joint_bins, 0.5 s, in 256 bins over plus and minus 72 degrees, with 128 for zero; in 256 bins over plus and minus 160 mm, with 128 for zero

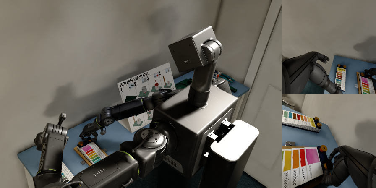R joints 54 7 -86 48 51 -30 18, 600 15 41, 0 0 -100, 82 58 0, 15, tips 13 20 91, 17 58 91, 5 38 58, -8 33 54, -18 33 48. L joints 91 90 -99 129 -118 48 -85, 461 304 331, 17 -56 -81, -84 -51 18, 81, tips 12 11 103, 20 -89 104, 5 -90 106, -8 -34 55, -18 -33 50. Torso joints 864. Base. Camera -281 721 1157, 51 -64 -58, -74 -66 8

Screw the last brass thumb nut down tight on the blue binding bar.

128 128 128 128 128 128 128 0 129 137 126 128 119 126 128 128 128 128 128 128 128 128 128 128 128 128 128 128 128 128 255 128 128 128 128 128 128 128 128 128 128 128 128 128 128 128 128 128 128 128
